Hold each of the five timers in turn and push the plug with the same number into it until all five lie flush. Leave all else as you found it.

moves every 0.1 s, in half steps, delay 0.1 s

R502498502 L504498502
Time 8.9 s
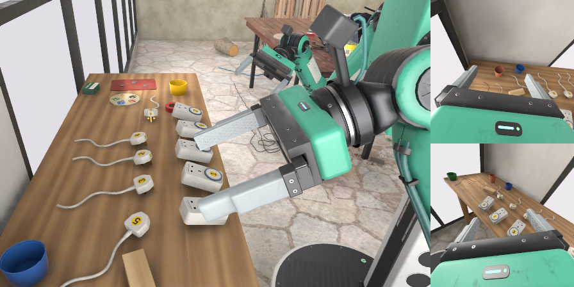C531 R531579457438534429422466552110e618620542 L497548309410543491492504600110e596599291

B501496504
B505487516
L502496504 B512474532
R502500508 B517462546
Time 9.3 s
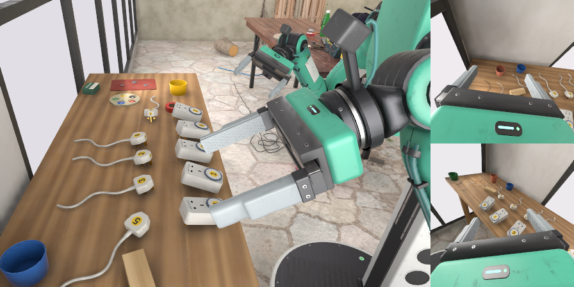C531 R530579456441534427420466549110e616620544 L501548308411543489489504599110e598599292

B522452558
B525446565
B526443569
B526444568
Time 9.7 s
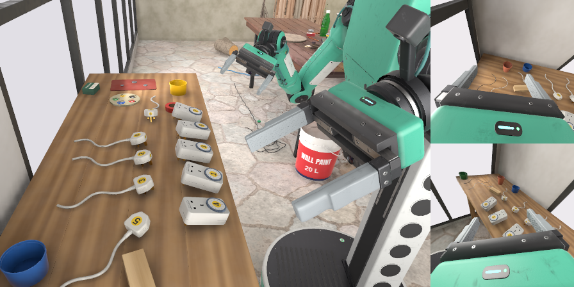C531 R521579461454534418413466535110e593619559 L518548309414543473472504596110e615599308

B524449563
B521456555
B515466542
B509478526
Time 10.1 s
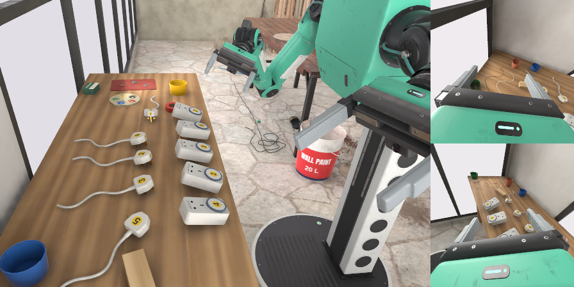C531 R512579462468534412408467521110e563620571 L533548312419543460457504590110e632599329

B503491511
hold
hold
hold
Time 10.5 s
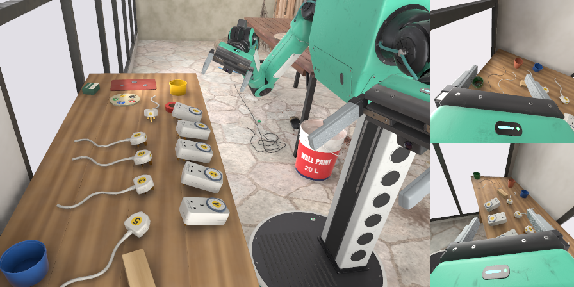C531 R510579461472534410407466516110e556620574 L538548312421543456453504588110e636599335

hold
hold
hold
hold
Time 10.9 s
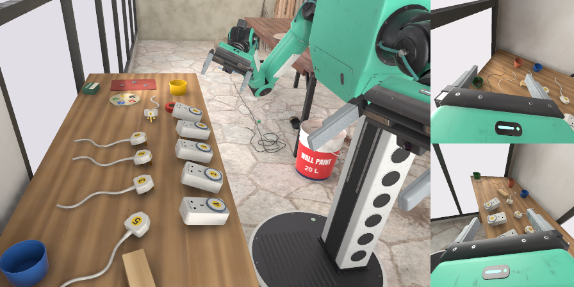C531 R510579461472534410407466516110e556620574 L538548312421543456453504588110e636599335

hold
R502498500498498500500
R504494496496496500500
R506488490494494500500
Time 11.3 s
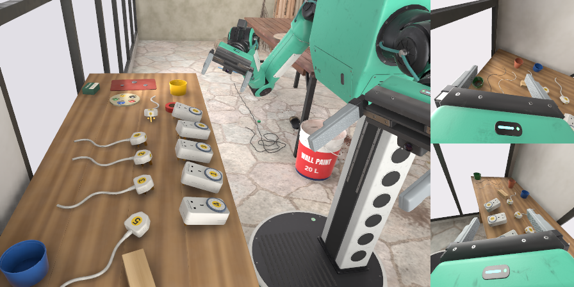C531 R510579461473534410407467516110e556620574 L538548312421543456453504588110e636599335

R508482482490490500500e488496496
R510478474484486498500e484494498
R513474472480484498500e484494498
R513466470476482496500e480494494
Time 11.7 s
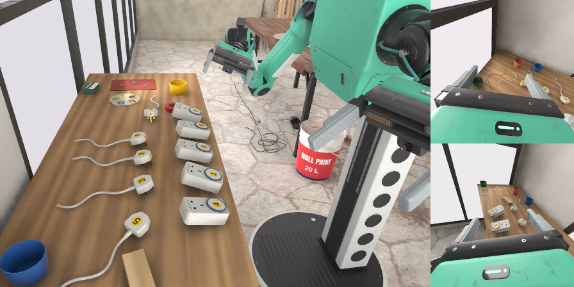C531 R512575456480526405406469511110e554619573 L538548312421543456453504588110e636599335

R511456468474482496500e476492492
R507450468470482493500e474490490
R503444468466484491500e472488489
R495442472462486487500e470488489
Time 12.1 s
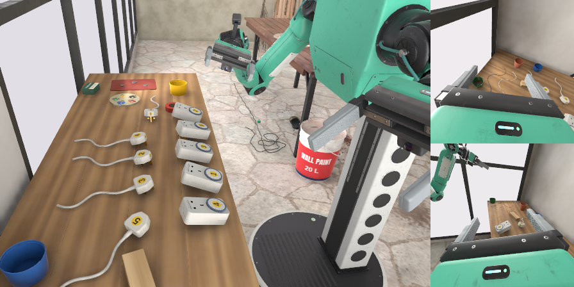C531 R513566449494507400403475504110e549617571 L538548312421543456453504588110e636599335

R482436476460490485500e466486489
R466434481458494483500e464484487
R452436485458500479500e464482485
R436442489461506473500e464482483
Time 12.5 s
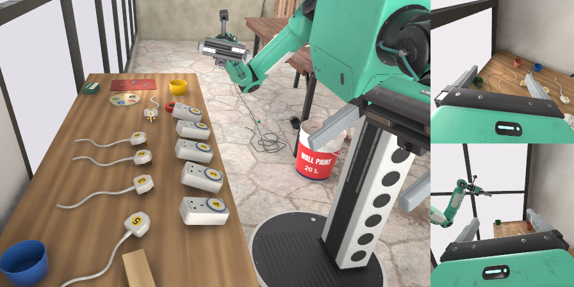C531 R509555444499482402401485503110e541614569 L538548312421543456453504588110e636599335

R418450490463512469500e462480483
R400462494467518465500e460478481
R382480496473526461500e460476481
R372500498479530458500e460472481
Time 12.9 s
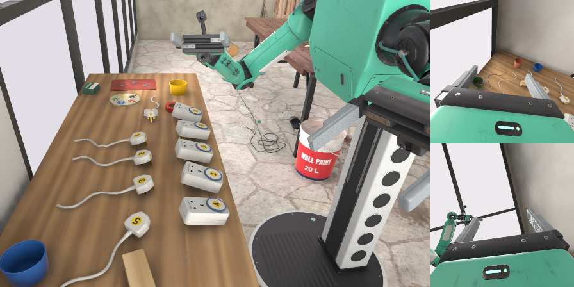C531 R489544441481457412402514514110e533610565 L538548312421543456453504588110e636599335

R364522499487534454500e460470483
R360546503495538450500e460466485
R358572503507540446500e458464483
R366592507515540448500e458462483
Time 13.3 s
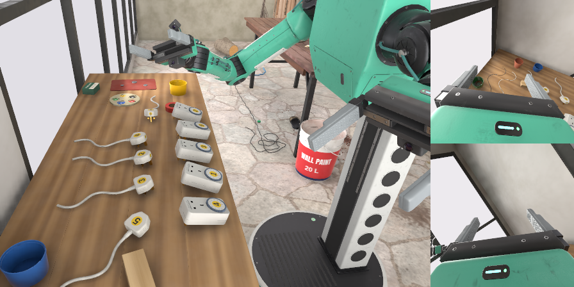C531 R459551440446464424419547535110e525604562 L538548312421543456453504588110e636599335

R380606512523538446500e458460483
R396618518531536447500e460458483
R418626524535532445500e462458483
R435628533539528445500e464456483
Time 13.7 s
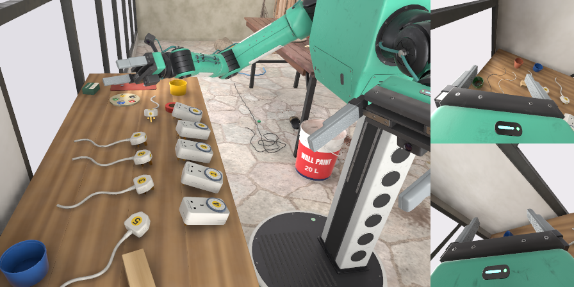C531 R437572442423497436448562560110e517596558 L538548312421543456453504588110e636599335

R455624539541524447500e466458483
R475616546543518447500e468458483
R491608548543514447500
R505594550541510449500
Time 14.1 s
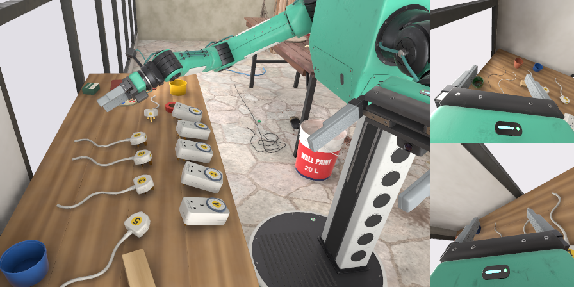C531 R426602450423550459487550586110e511588555 L538548312421543456453504588110e636599335

R517582550539506451500
R525566550535504453500e476462486
R531552549531502457500e478464488
R533540545527500459500e482468488
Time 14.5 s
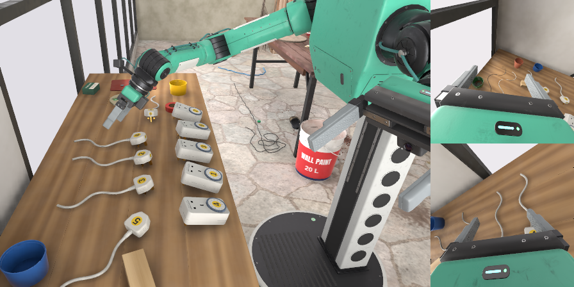C531 R429617459442579478503529596110e506580552 L538548312421543456453504588110e636599335

R535530541525498462500e484472486
R533518535521496466500e488476488
R529512529517496472500e490480488
R526508524512498476500e490482490
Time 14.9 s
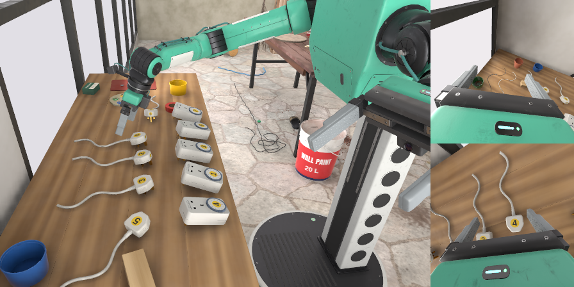C531 R437625468468595495506508599110e503574551 L538548312421543456453504588110e636599335

R522504520510498480500e492486492
R516500514506498486500e494492492
R510498508502500492500e498494496
R504498506
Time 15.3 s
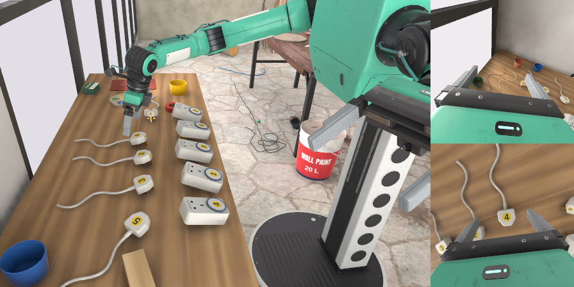C531 R440626472480598501505500600110e501571550 L538548312421543456453504588110e636599335

hold
hold
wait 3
R504496504
hold
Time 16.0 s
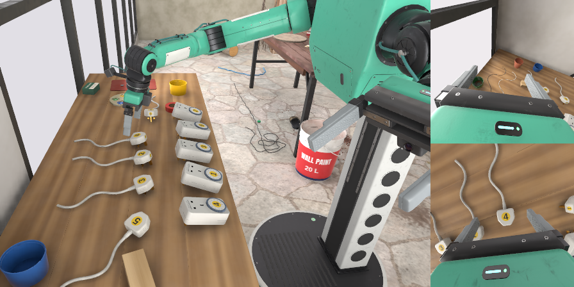C531 R440626472481598501506500600110e501571550 L538548312421543456453504588110e636599335

hold
hold
Le506494496
Le522480490
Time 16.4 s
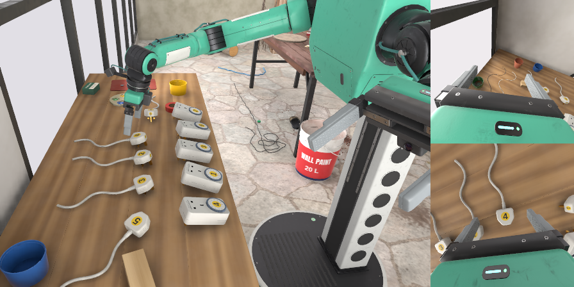C531 R441625472481598501506500600110e501571550 L538548312421543456453504588110e636599335

Le536468487
Le542462485
Le540462487
Le538462487
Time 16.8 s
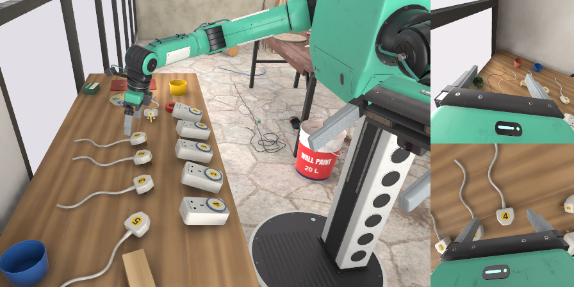C531 R441625472481598501506500600110e501571550 L538548312421543456453504588110e643594333

R500498502500500500460 L498500508500502500472e534466489
R502498502502498500460 L490510522498512502500e522484500
R502498502502498500460 L477518538494522502500
R502500502500500500480 L467528551494532502500
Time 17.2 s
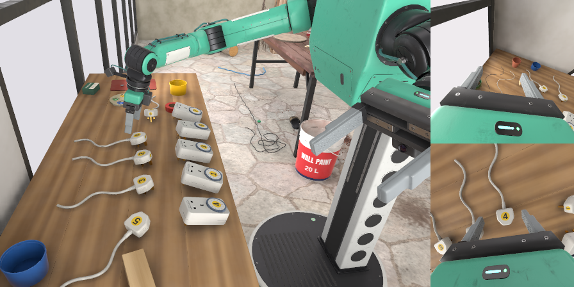C531 R441625472481598501505499600076e501570550 L536550315419543460458505591082e649588332

L463532559494536504500
L463534563492538506500
L465532565492538508500
L467530567494538510500e510508510
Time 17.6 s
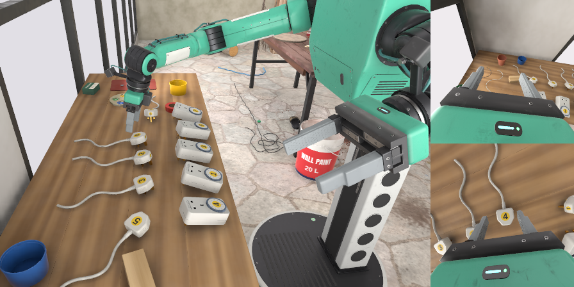C531 R441626472481598501505500600067e501571550 L528557327410538480482509598082e651592335

L467530569494538512500e508506508
L469526571494536514500e504510510
L471522573496534518500e502512512
L475518576498532522500e502516514
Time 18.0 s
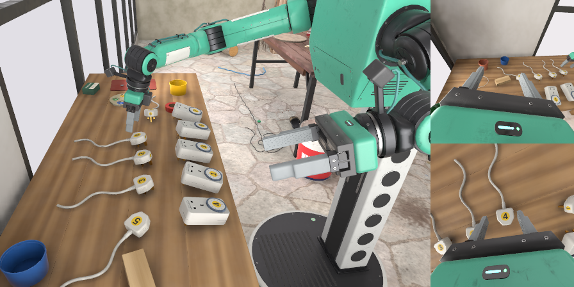C531 R441625472481598501505500600067e501571550 L520563341405530503507514599082e653594337

L479516576500530526500e500520516
L481512572501526530500e498522518
L483508570501520532500
L487506566503516534500
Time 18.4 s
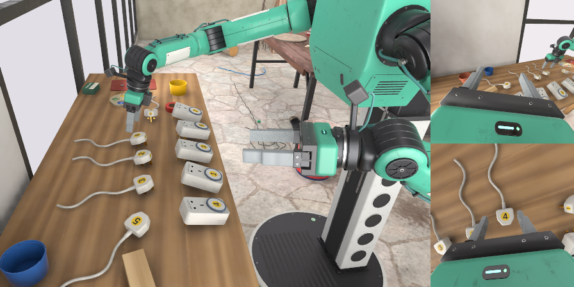C531 R441626472481598501505500600067e501571550 L515567356403511522524517596082e653598341

L489506562507512536500
L491508552509502534500
L491510542511494534500
L493514534513486530500
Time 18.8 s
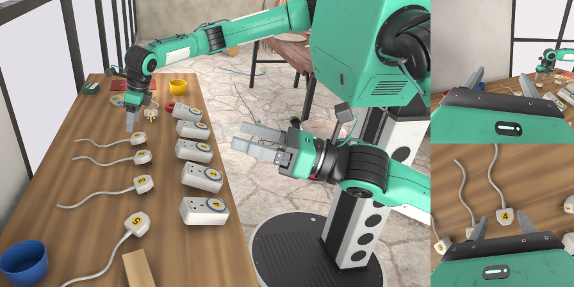C531 R441626472481598501505500600067e501571550 L512569367405485527524519595082e652607350

L494522524516480524500
L494534518518474518500
L494546514518470510500e496542600
L494556512516470500500e520484486
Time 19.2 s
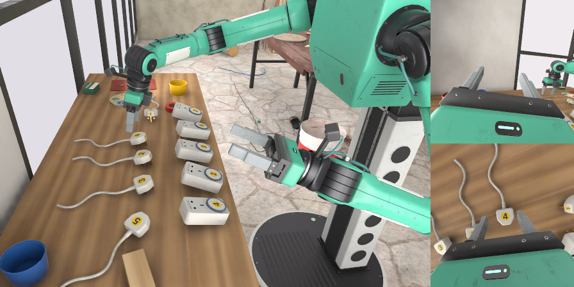C531 R441626472481598501505500600067e501571550 L510575372406467509506509599082e649624376

L498564510514470492500e523460424
L502576510514470486500e511472442
L502588516514470478500
L503588528513476472500
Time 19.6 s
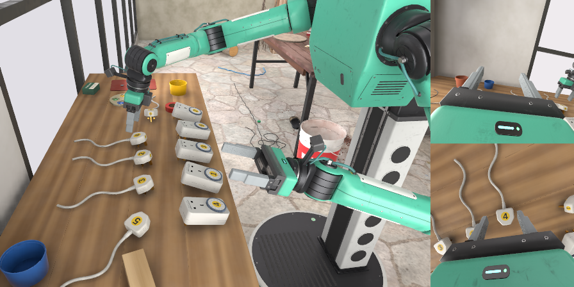C531 R441626472481598501505500600067e501571550 L509590374405474484484499599082e652621372

L505590536511480468500
L509592540511484466500
L511590546509488464500
L513584548509492464500
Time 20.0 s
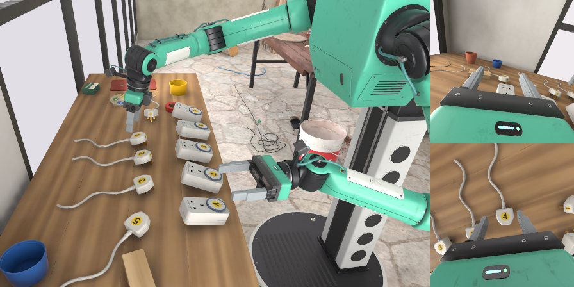C531 R441626472481598501505500600067e501571550 L510609382405498469469497595082e652622374

L511574546507494468500
L509558538504496474500
L507540528504498482500
L506520514502498490500
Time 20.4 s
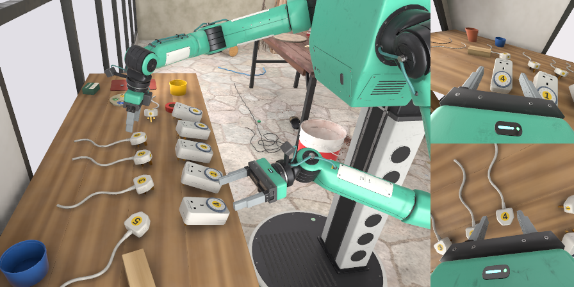C531 R441626472481598501505500600067e501571550 L512623390408517466465500594082e650624378

hold
hold
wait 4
L502496500
hold
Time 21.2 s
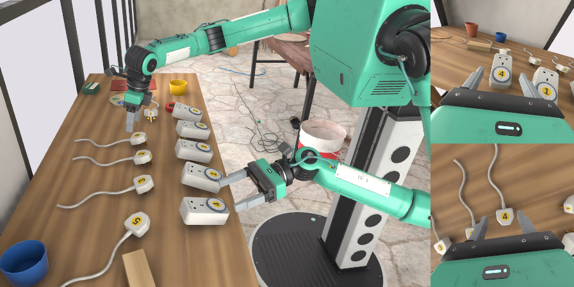C531 R441626472481598501505500600067e501571550 L512626392409522465464501593082e649625379

hold
hold
R508518504 L488518498500502500500
R512538508 L476536494
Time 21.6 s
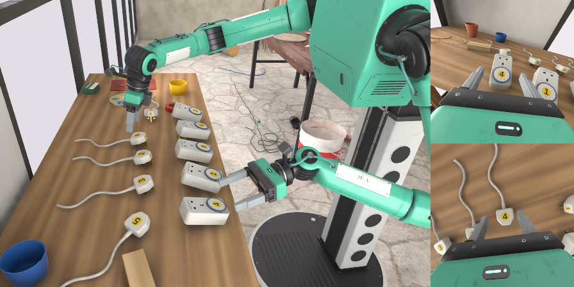C531 R441626472481598501505500600067e501571550 L512625392409522465464500593082e649625379

R510548508 L474544492500502498500
R506542504500502500500 L478538494
R504532502 L486530496
R504522500 L492522498
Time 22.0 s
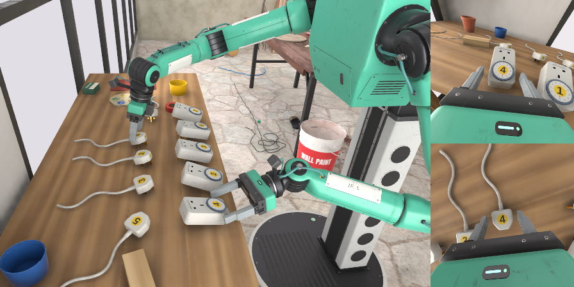C531 R442635474482598502506500600067e503575550 L506635390409523466466501594082e646626379

R504510500 L498512500
hold
hold
R500498500500500502473 L502498500500500500469
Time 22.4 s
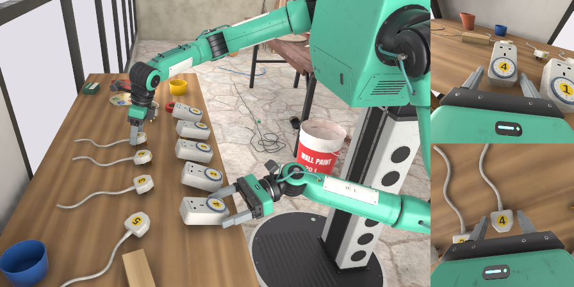C531 R443638473482598501506500600067e503576550 L506637390409523466466501594082e645627380

hold
R502498502
hold
hold
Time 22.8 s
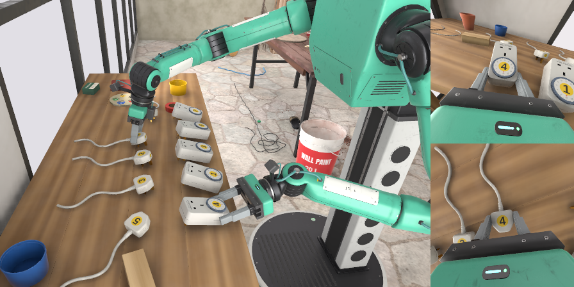C531 R442638473481598501506500600049e503576550 L506637390409523466466501594059e645627379

R502498500
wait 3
R502472500500500508500 L502498500500498502500
R504444498502498518500 L502498500500494502500
R512420486501496528500 L502498500500486500500
R523412468499494532500 L502498498500480500500
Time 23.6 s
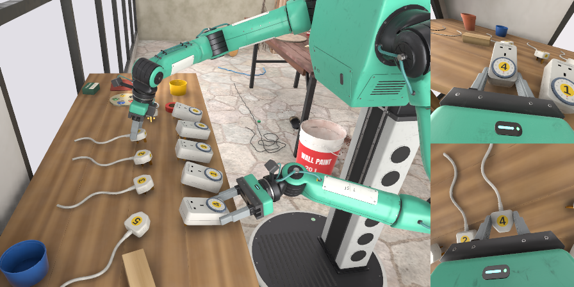C531 R443632473475597502506500600049e503574552 L506637389409522465464501593059e645627381

R535422445499488530500 L504498498500476500500
R545444425500484524500 L504498498500474500500
R552466409498480518500 L502498498500476500500
R554480405498478512500 L502498496500480502500
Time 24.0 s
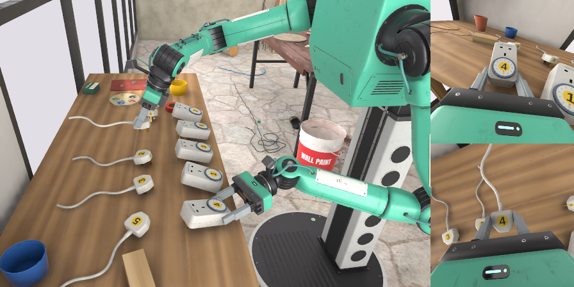C531 R449617463455589498498501600049e501571552 L506637389416523450449501586059e642631393

R556488401498478508500 L504498498500484502500
R556490401496478508500 L504498498500488500500
R556492403496478508500 L502498500
R558492403496478508500
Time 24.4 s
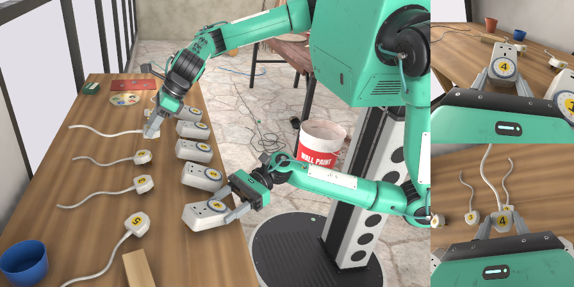C531 R460614442450586489482502598049e500571540 L506637389423522440439500579059e640633401

R558490401496478510500
R556490403498478510500
R556490405498478508500
R556490405496478508500
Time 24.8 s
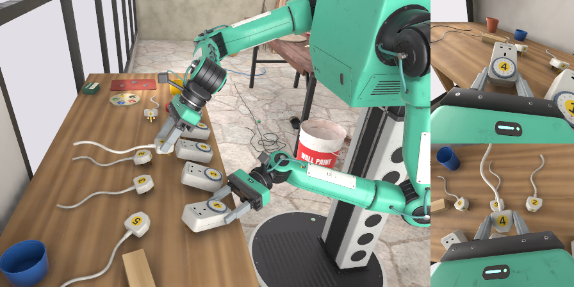C531 R472612421447582478466503594049e500572526 L506637389423523440438501579059e639633401

R558490403496478510500
R558490403496478510500
R558492403496478508500
R556494407498478508500
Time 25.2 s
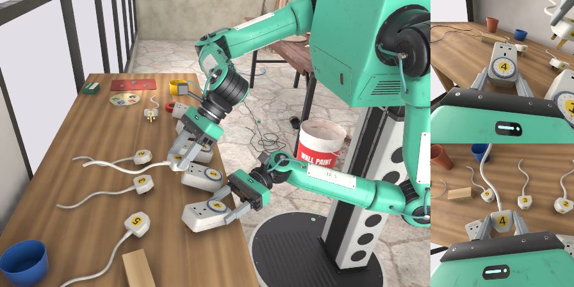C531 R484611401446578468452502587049e503572510 L506637388423523440438501579059e639633401

R554506419498480508500
R549520433496484508500
R535532465498490504500
R520532490
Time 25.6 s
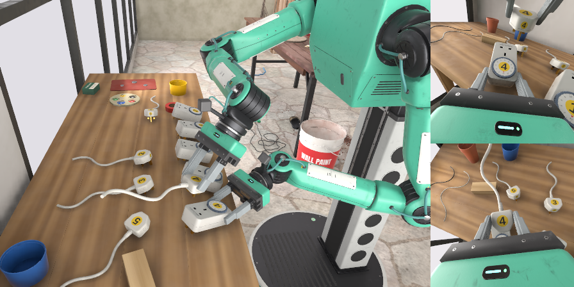C531 R494612384447575460441501581049e507572497 L506637388423523440438500579059e639633401

R508520504498498500500
hold
R502498502
hold
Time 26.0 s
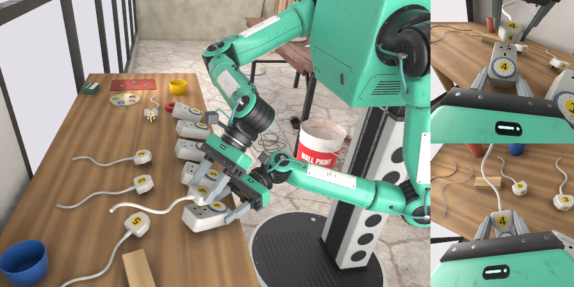C531 R497617381448574457438501578049e509574496 L506637388423523440438501579059e639633401

R502498502
R506502504
R512506506500500502500
R510504506
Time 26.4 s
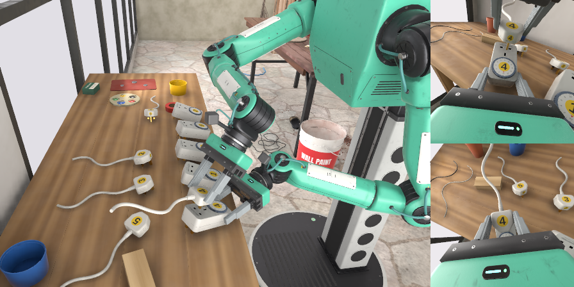C531 R497617381448574457438501578049e509575496 L506637388423523440439500579059e639633401

hold
R500502502
R500508500
R498512500
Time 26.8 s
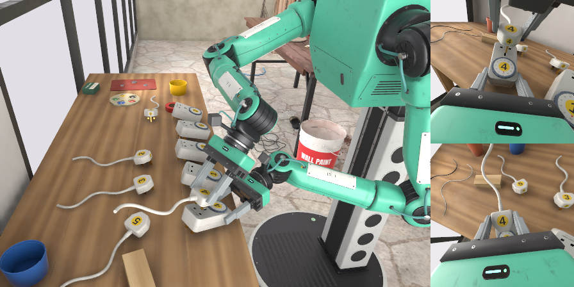C531 R499619382447573457438501578049e509575496 L506637388423523440439500579059e639633401

R498514500
R496516498
R496520498
R494524496
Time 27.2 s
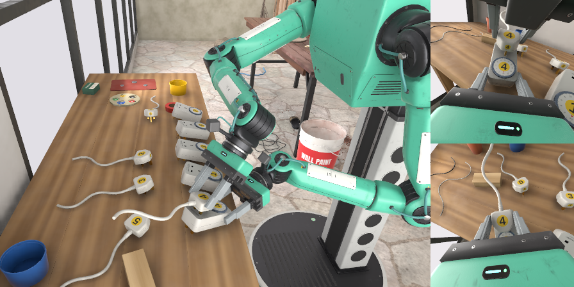C531 R498622381447574457438501578049e510577496 L506637388423523440439501579059e639633401

R494528496
R492530496
R492532496
R492532496
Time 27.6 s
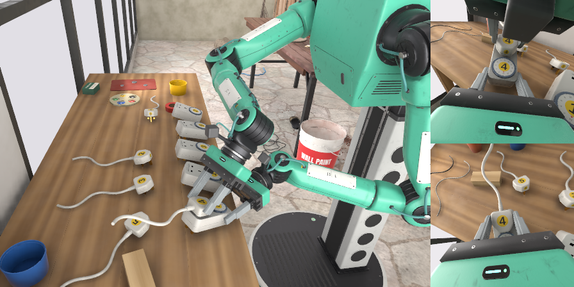C531 R497625381447573457438501578049e511578495 L506637388423523440438500579059e639633401

R494530496502500498500
hold
R494528498
R496518500
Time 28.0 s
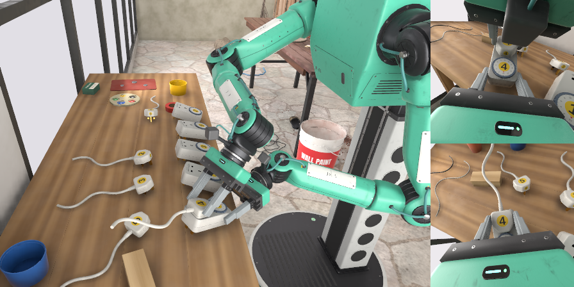C531 R497626380446572457438500578049e511578494 L506637388423523440438500579059e638633401

R500506502
R502500504
R504494504
hold
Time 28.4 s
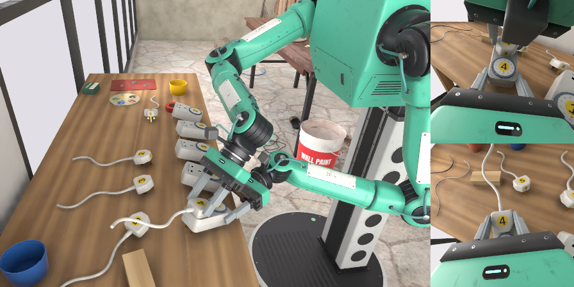C531 R497626380447573457438501578049e511578495 L506637388423523440438500579059e639633401

hold
R504494502500500498518 L502498502500500500523
hold
hold
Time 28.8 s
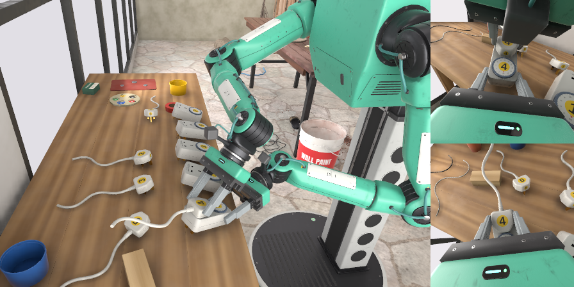C531 R497626380447573457438501578050e511578495 L506637388423523440439500579059e639633401

hold
R500494504 L504494502
R498472506502500500500 L514476510
R490450510502502496500 L524454522
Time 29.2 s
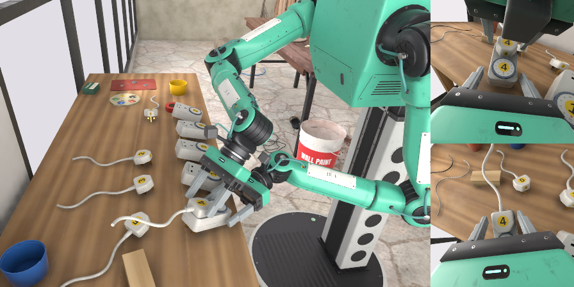C531 R497625380447574457438501578067e511578495 L506637388423523440438500579082e639633401

R467446527506508488500 L527440543500504502500
R443458547512512480500 L525440564500508502500
R425476561514514476500 L508460584498512500500
R421490563514516474500 L492482598498518500500
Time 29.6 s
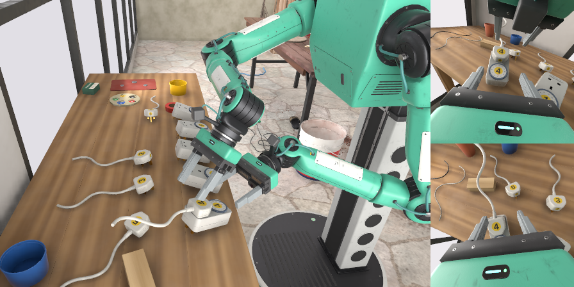C531 R490616386451580464442501581067e507571498 L511626397421522442441500581082e643632405

R419500564515516472500 L484496606500520500500
R421504563517516472500 L482500606500522502500
R421508564517516472500 L482502606500522502500
R425510563514516474500 L482502606500522500500
